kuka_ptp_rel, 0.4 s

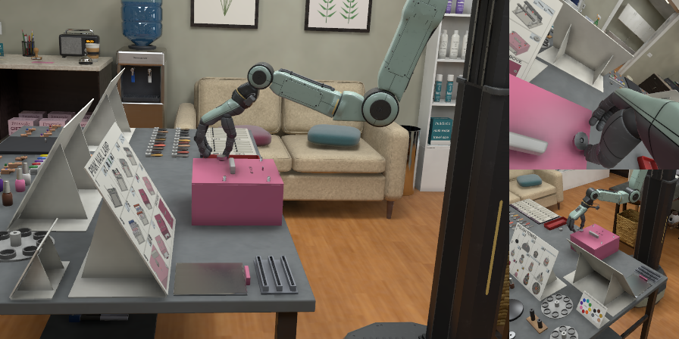R joints 13 11 97 -2 -71 2, 642 -116 136, 0 0 -100, 96 -27 0, 36, tips 14 27 148, 27 82 149, 5 83 150, -17 84 145. Torso joints 733. Base. Camera 697 1608 577, -10 -96 -27, -100 9 4

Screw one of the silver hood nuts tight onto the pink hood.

PTP_REL {A1 -1.50, A2 -1.34, A3 1.79, A4 -0.99, A5 -0.49, A6 1.46}
GRIP(33.0)
SET_thumb({thumb_x 4.4, thumb_y 1.8, thumb_z 0.4})
SET_index({index_x 0.0, index_y 0.9, index_z 1.0})
